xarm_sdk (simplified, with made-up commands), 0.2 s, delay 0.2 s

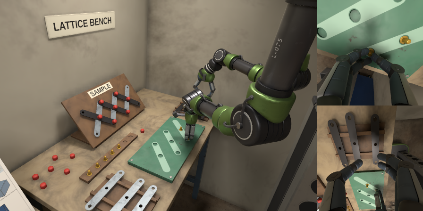R 372 -370 118, -1 0 -100, -100 -2 1, 34, tips 0 -26 145, 12 25 146, -12 25 146. L 341 -92 22, -1 0 -100, 31 -95 0, 0, tips 0 9 145, 12 -10 148, -12 -2 144. Base. Camera 119 702 613, 39 -79 -47, -88 -46 5
right.set_servo_cartesian([371.5, -370.3, 118.5, 179.4, 0.0, -88.7])
right.set_gripper_position(228)
right.move_thumb(0.0, -26.1, 145.2)
right.move_index(11.5, 24.9, 146.5)
right.move_middle(-11.5, 24.9, 146.5)
left.set_servo_cartesian([341.1, -92.1, 22.3, -179.8, 0.7, 17.8])
left.set_gripper_position(0)
left.move_thumb(0.0, 9.5, 145.3)
left.move_index(11.5, -10.5, 147.5)
left.move_middle(-11.5, -2.2, 144.0)
base.move(0.0, 0.0, 0.0)

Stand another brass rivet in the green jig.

right.set_servo_cartesian([371.5, -370.3, 118.5, 179.4, -0.1, -88.7])
right.set_gripper_position(231)
right.move_thumb(0.0, -26.3, 145.2)
right.move_index(11.5, 24.7, 146.1)
right.move_middle(-11.5, 24.7, 146.1)
left.set_servo_cartesian([341.5, -91.5, 26.4, -179.8, 0.6, 17.8])
left.set_gripper_position(68)
left.move_thumb(0.0, 15.6, 145.3)
left.move_index(11.5, -16.2, 147.2)
left.move_middle(-11.5, -9.8, 144.8)
base.move(0.0, -0.1, 0.0)
